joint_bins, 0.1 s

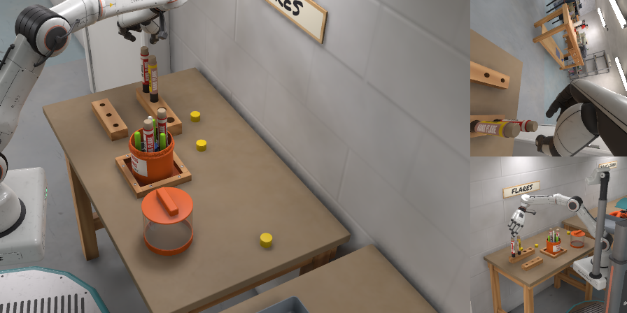R joints -37 36 63 -102 -98 68, 502 550 248, 19 50 -85, -94 35 -1, 26, tips 22 33 176, 21 100 178, 9 61 105, -14 57 94, -30 56 84. Torso joints 420. Camera 409 -1142 1192, 18 74 -65, 98 -20 5

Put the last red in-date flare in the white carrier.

128 129 131 127 131 124 38 128 130 128 128 126 128 128 128 128 128 128 128 128 128 128 128
